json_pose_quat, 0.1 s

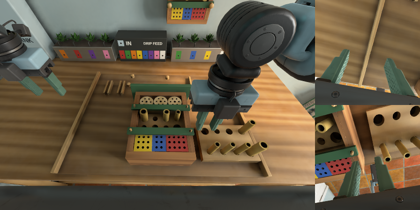R 351 -125 150, -14 1 -99, -1 -100 -1, 26. L 455 319 165, 1 -1 -100, -1 -100 1, 61. Base. Head 0 53. Camera 197 0 437, 60 0 -80, 0 -100 0
{"right": {"position": [0.351, -0.125, 0.150], "rotation": [0.003, -0.998, 0.007, 0.070], "gripper": 0.026}, "left": {"position": [0.455, 0.319, 0.165], "rotation": [0.004, 1.000, -0.006, 0.003], "gripper": 0.061}, "base": [0.000, 0.000, 0.000], "head": [0.000, 0.924]}

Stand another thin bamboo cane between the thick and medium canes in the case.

{"right": {"position": [0.329, -0.155, 0.139], "rotation": [0.001, -0.995, 0.007, 0.098]}}
